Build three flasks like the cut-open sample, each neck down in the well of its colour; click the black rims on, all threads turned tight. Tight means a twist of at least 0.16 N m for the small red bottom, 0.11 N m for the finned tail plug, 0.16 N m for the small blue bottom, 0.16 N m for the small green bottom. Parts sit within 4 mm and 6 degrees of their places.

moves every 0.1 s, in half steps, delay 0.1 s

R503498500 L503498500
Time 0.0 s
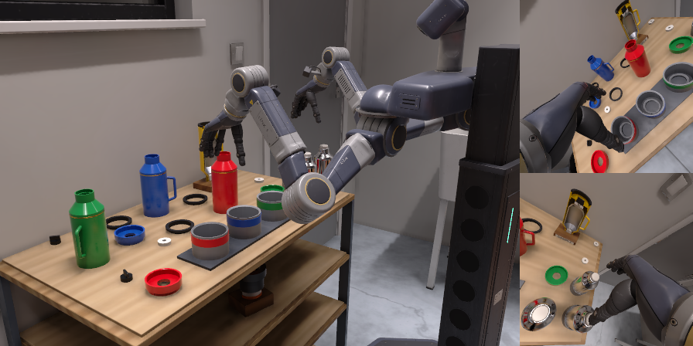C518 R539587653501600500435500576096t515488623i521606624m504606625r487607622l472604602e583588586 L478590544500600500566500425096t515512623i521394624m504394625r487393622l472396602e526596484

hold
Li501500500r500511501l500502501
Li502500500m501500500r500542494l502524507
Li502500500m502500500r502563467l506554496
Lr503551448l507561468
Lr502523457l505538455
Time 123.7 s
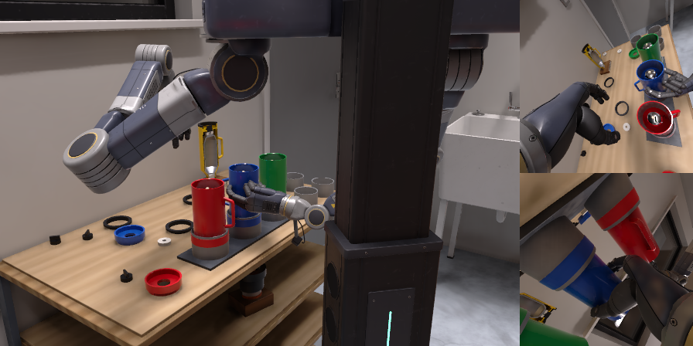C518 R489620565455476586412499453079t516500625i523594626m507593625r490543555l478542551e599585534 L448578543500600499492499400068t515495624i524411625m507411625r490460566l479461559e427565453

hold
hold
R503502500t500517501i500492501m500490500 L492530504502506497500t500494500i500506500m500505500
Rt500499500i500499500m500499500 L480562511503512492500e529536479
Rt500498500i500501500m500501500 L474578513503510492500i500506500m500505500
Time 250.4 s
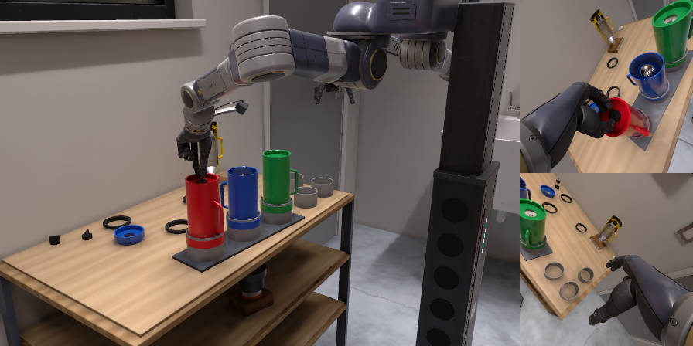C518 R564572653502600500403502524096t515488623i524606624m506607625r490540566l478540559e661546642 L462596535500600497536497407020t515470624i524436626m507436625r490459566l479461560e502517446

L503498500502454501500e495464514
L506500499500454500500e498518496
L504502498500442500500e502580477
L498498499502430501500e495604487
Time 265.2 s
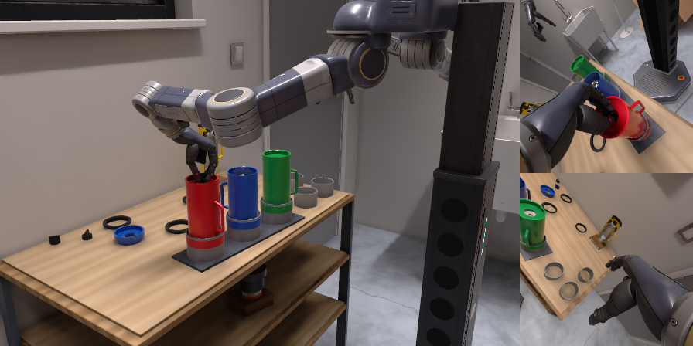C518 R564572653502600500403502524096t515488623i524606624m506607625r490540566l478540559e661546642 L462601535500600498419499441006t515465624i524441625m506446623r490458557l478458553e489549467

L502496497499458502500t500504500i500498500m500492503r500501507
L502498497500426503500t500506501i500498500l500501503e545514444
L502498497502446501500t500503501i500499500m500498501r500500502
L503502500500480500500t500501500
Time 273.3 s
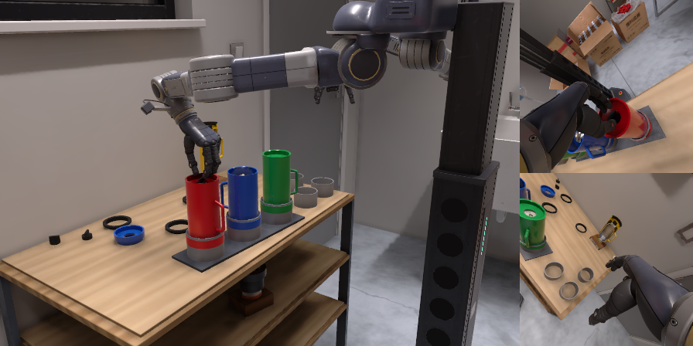C518 R564572653502600500403502524096t515488623i524606624m506607625r490540566l478540559e662546642 L462597535500600500417500556021t516471624i523435625m506437625r490459561l478460555e478533489

L500500497499400502500r500500502l501501504
L502500497500400503500r500500502l501501503
L504500498500400503500t499500500e532520424
L501500498500400500500l500500501
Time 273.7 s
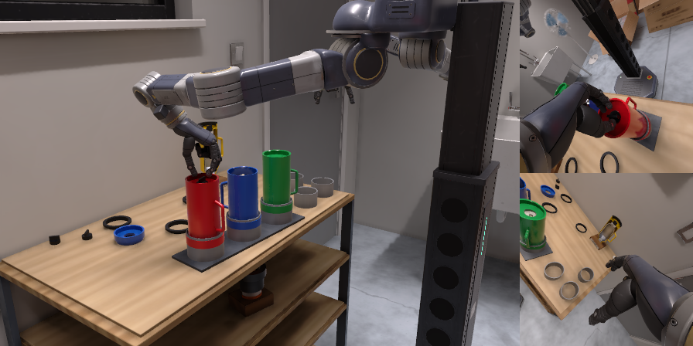C518 R564572653502600500403502524096t515488623i524606624m506607625r490540566l478540559e662546641 L462597535498600499403498478020t516471625i523435625m506435625r490460565l479461559e482538476

L501498498500400500500e550520420
L503498500500400503500
L503500500500400503500e560512425
L503500500500400500500e559498431
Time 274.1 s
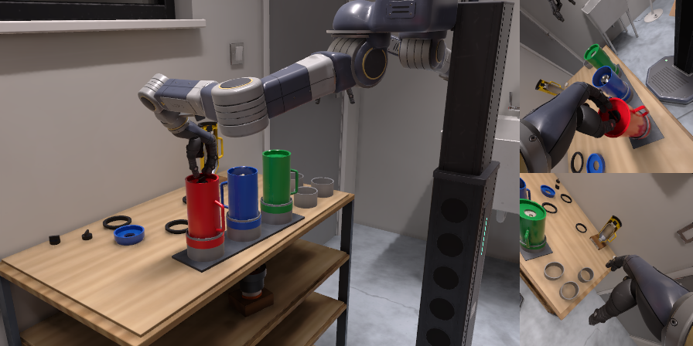C518 R564572653502600500403502524096t515488623i524606624m506607625r490540566l478540559e662546641 L462597535498600498446497416020t515471625i523435625m506435625r490460566l479461560e492542459

L503500500500400500500
L503500500499404502500
L503498500500414503500e532464466
L503500500502424501500e519470479
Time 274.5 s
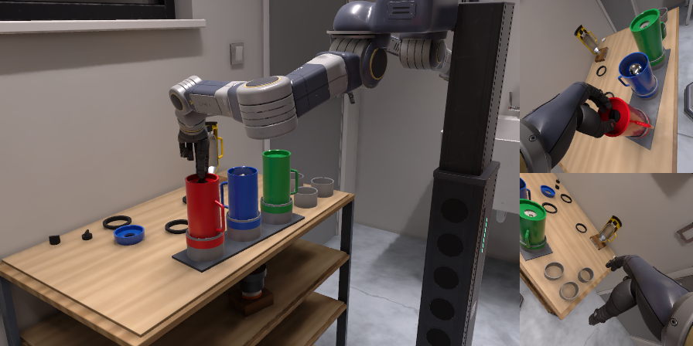C518 R564572653502600500403502524096t515488623i524606624m506607625r490540566l478540559e661546642 L462597535499600496509496400020t515471625i523435625m506435625r490460566l479461560e504540446

L503500500500426500500e516516492
L502500501500424500500e515572506
L500500500499420502500e514614525
L498500499499410502500e498604545
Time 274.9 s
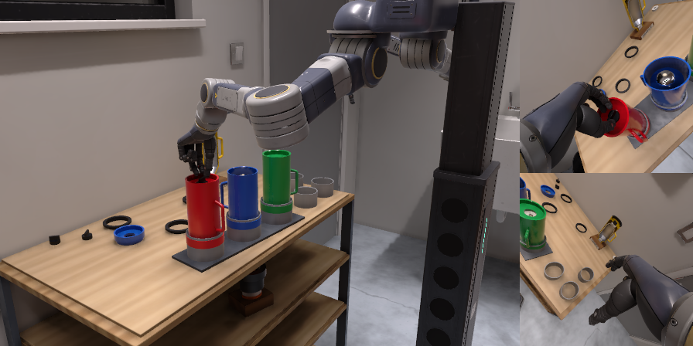C518 R564572653502600500403502524096t515488623i524606624m506607625r490540566l478540559e661546642 L463597535501600497568497427020t515471625i523435625m506435625r490460566l479461560e508544443

L498500499499410502500
L500508497499444502500
L500516497
L502518497
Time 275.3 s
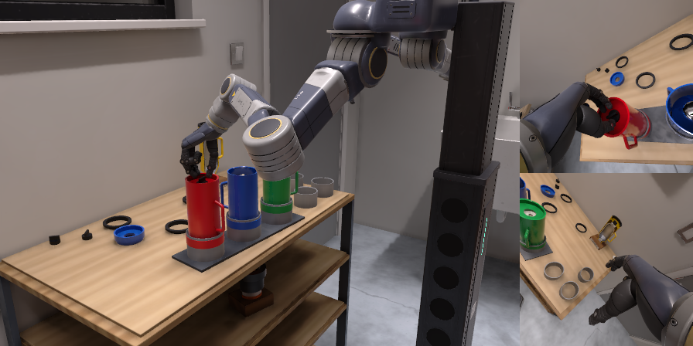C518 R564572654502600500403502524096t515488623i524606624m506607625r490540566l478540559e661546642 L462598535501600498595498469020t515471625i523435625m506435625r490460566l479461560e506560452

L502516497
L501510498
hold
hold
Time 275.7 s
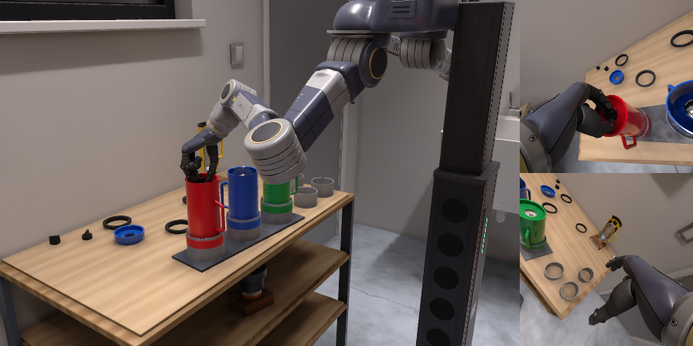C518 R564572653502600500403502524096t515488623i524606624m506607625r490540566l478540559e661546641 L462601535501600497595498469020t515471625i523435625m506436625r490460566l479461560e507561452

L501500498m501500501
Lt500496500i501503500m501502501
Lt500494500i501505500m500504501
Li500505500m500504500
Lt500495500i500505500m500505500
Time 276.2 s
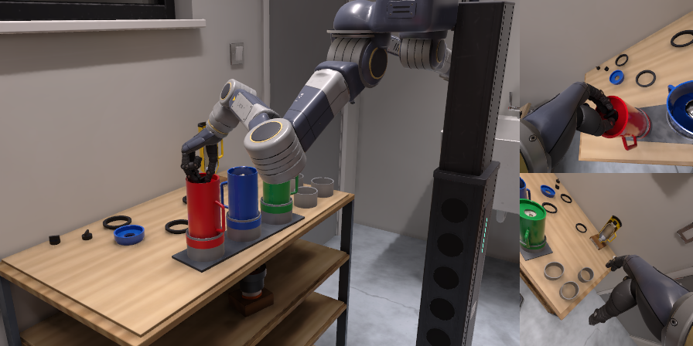C518 R564572653502600500403502524096t515488623i524606624m506607625r490540566l478540559e661546642 L462600535501600497595498469013t515467625i524439625m506439625r490460566l479461560e507561452

Lt500495500i500505500m500505500
Lt500499500i500501500
Lt500500499i499500499m500505500
Lt501490497i499506498m500503498
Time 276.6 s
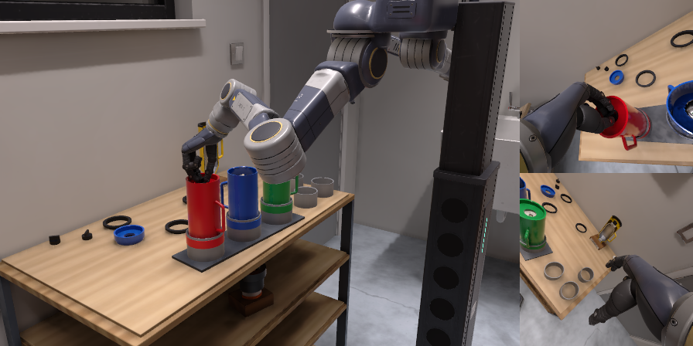C518 R564572653502600500403502524096t515488623i524606624m506607625r490540566l478540559e661546642 L462600535501600497595498469008t515465625i524441626m506444625r490460566l479461560e507561452

Lr500500499l500500499
Lt501488497i499506499m499502498r500500498l500500498
L501504498i498507498m499504499
L501514498t501490497i498508497m499505498r500499498l501499498
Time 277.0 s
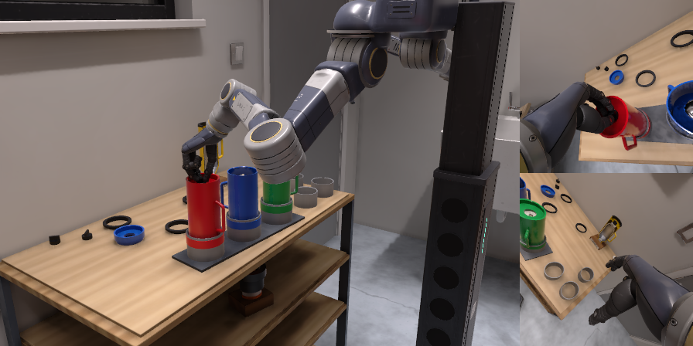C518 R564572653502600500403502524096t515488623i524606624m506607625r490540566l478540559e661546642 L462600535501600497595498469005t515462624i524441626m506444625r490460565l478461559e507561452

L504526498t501489497i498509497
L505528496t502487496
Lt502486495m500506497r500500499l500500499
hold
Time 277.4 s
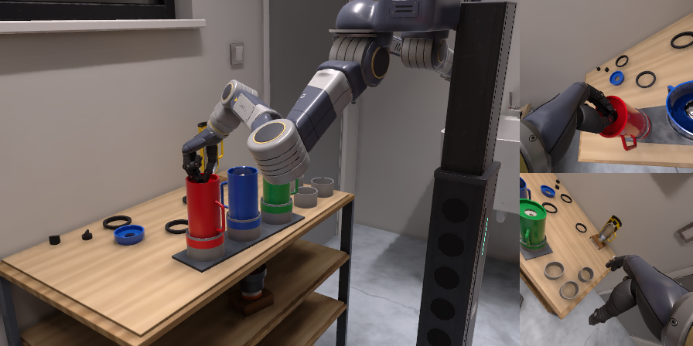C518 R565572653502600500403502524096t515488623i524606624m506607625r490540566l478540559e661546642 L462601535500600498595499468004t514461624i524441626m506444625r490459563l479460557e508562452

Lt502484494i498511496m500507497r500500499
L502528497
L502528497497508498500t503482493i498512495m500508496r500500499
L502528497498536496500e515482476
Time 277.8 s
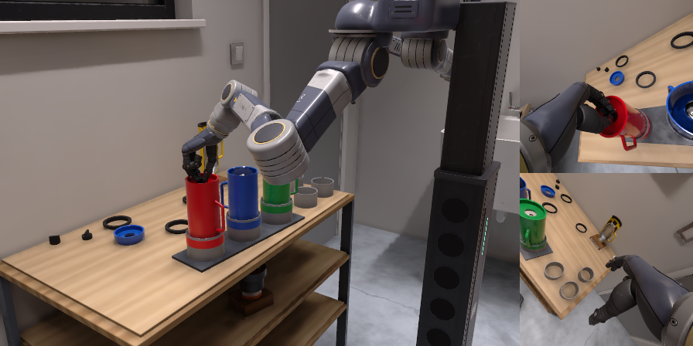C518 R564572653502600500403502524096t515488623i524606624m506607625r490540566l478540559e661546642 L462601535500600498595499468004t514461624i524440626m506444625r490459562l479460556e508562452

L502528497498560496500t503480492i498514495m499509496l500500499e518464464
L502528497498570496500e513454465
L502528497498562496500t503478491i498515495m499510495r500499499
L501528496500536497500
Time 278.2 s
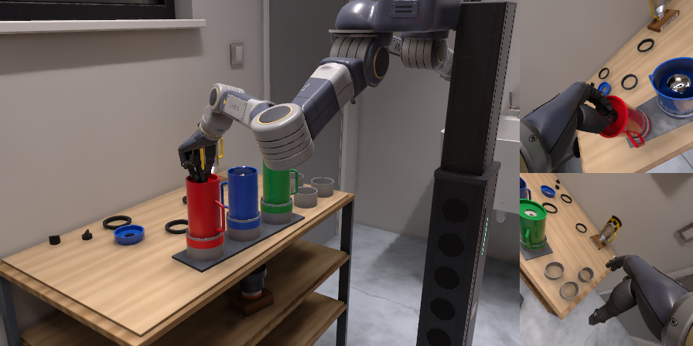C518 R564572653502600500403502524096t515488623i524606624m506607625r490540566l478540559e661546642 L462601535500600497576498435003t515461624i524440626m506444625r490459561l478460555e509553446

Lt503476490i497515495m499510495
Lt503475489i497516494m499511495r500500499
Lt503474488m499511494l501499499
Lt504473487i497517493m500512493
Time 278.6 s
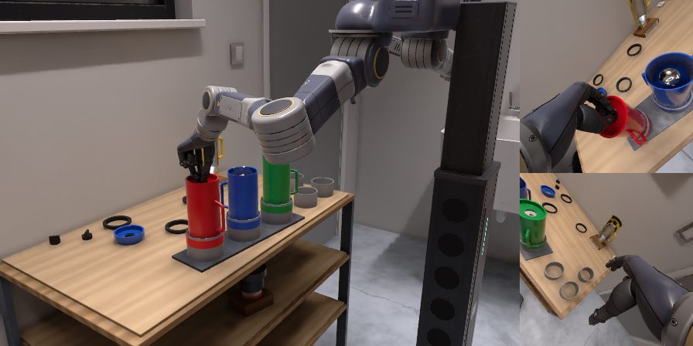C518 R564572653502600500403502524096t515488623i524606624m506607625r490540566l478540559e661546642 L462601535499600498565499424003t514461624i524441626m506445625r490459560l478460555e510550444

L502528497497514498500
L502528497497538498500t505471486i496517493m499513493
L503526495498556496500
L503526495498562496500t505469485i496518492m497513493r500500499
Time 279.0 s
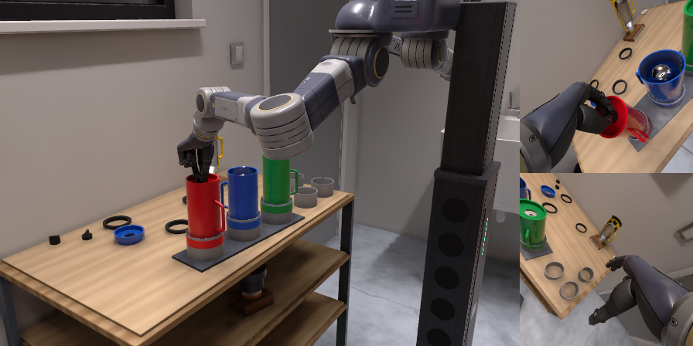C518 R564572653502600500403502524096t515488623i524606624m506607625r490540566l478540559e661546642 L462601535499600497549498413003t514461624i525442626m508445624r490459560l479459554e509548444

L501526496497548498500t505468484m497514493
L502526497497524498500
Lt506467483m500515492l500500499
Lt507466482i493516492m501516491r500499499
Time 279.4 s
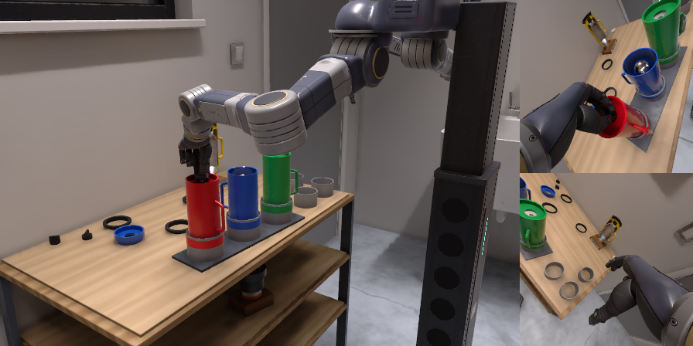C518 R564572653502600500403502524096t515488623i524606624m506607625r490540566l478540559e661546642 L462601535499600497524497403000t513460623i527445625m504445624r490459559l479459554e507547445

hold
Lt507465481i493518492
Lt508464480i495520491m502516491
L495528497498504499500
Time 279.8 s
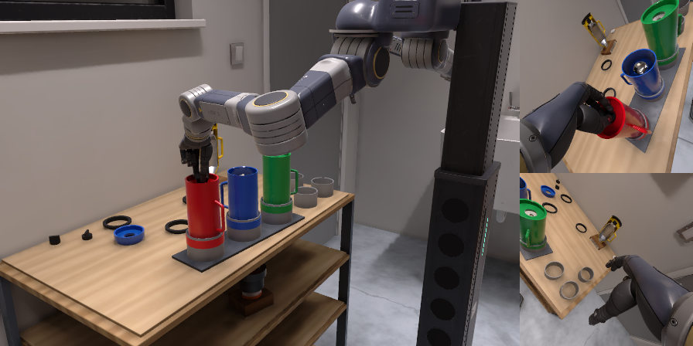C518 R565572653502600500403502524096t515488623i524606624m506607625r490540566l478540559e661546642 L463601535500600497524497403001t512460623i522442626m501447624r490458559l479459553e507547445

L496528495498534499500t508463479i496523490m502516491r500500499
L500528497497570498500t506462477i493521490m498517490
L501528498497586498500t507461477l500499499e453508545
L500528497498586496500t507460475i493521489m498518489e450502550
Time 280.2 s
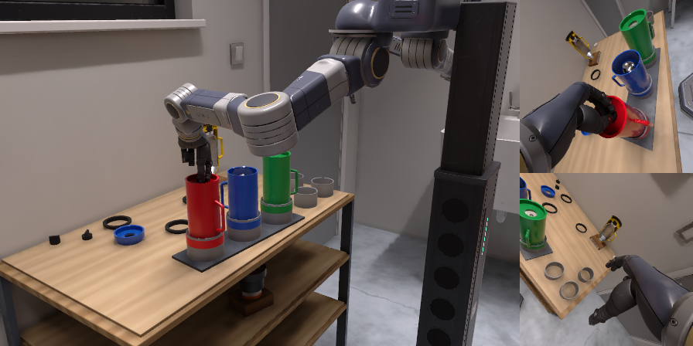C518 R564572653502600501403502524096t515488623i524606624m506607625r490540566l478540559e661546642 L462601535499600496490496401000t514460623i526444626m506446624r490458558l479459553e503548449

L498526499500558497500
L498526499t508459474i494524488m499518489
Lt508458473i495526487m498519488r499499499
hold
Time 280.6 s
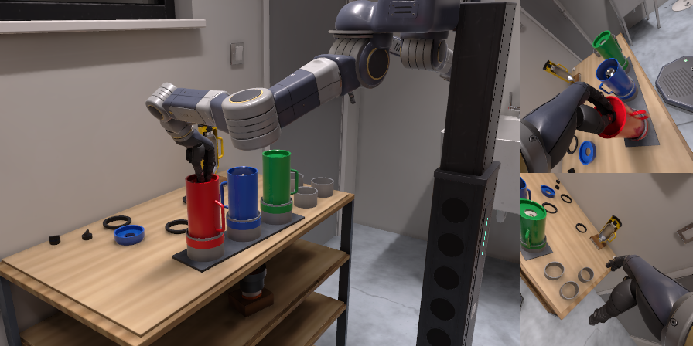C518 R564572653502600500403502524096t515488623i524606624m506607625r490540566l478540559e661546642 L463601535500600497458497409000t515459623i523442626m506447624r490458558l478458552e496547456

Lt508457472m499519488l500500499
Lt508456470r500500499
L500528497t508455469i493527486m498520487
L500530497497514500500
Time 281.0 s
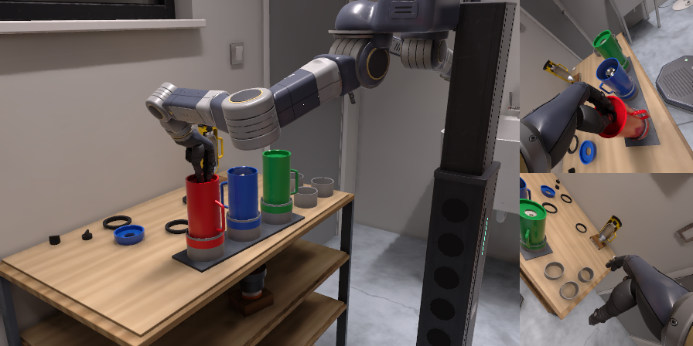C518 R564572653502600501403502524096t515488623i524606624m506607625r490540566l478540559e661546642 L462601535500600497458497409000t515459623i525442626m506447624r490457557l478458551e496547456

L500530497498554499500t508454468m498521487
L498530499498578499500e454494561
L498530499498552499500
hold
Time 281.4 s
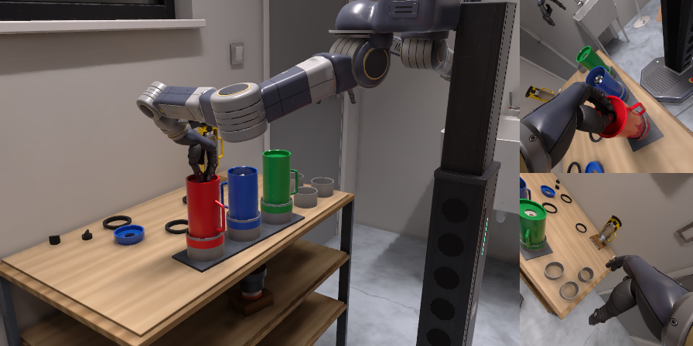C518 R564572653502600501403502524096t515488623i524606624m506607625r490540566l478540559e661546642 L462601535499600497427497431000t515459623i525442626m506447624r490457556l478458551e490546463

hold
hold
L500530500500526500500
L500530500498550499500
